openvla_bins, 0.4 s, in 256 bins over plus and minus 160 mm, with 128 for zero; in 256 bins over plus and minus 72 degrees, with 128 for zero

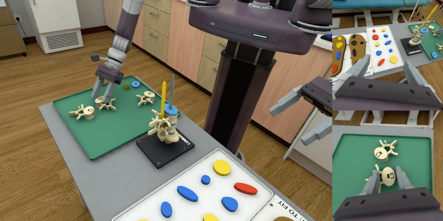R -257 -51 815, -38 92 4, -85 -37 38, 46. L 291 32 491, -76 62 20, -28 -58 76, 94. Base. Camera 532, 6 -77 -63

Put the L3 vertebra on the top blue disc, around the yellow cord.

132 105 107 129 107 112 184 128 128 128 128 128 128 255 128 128 128
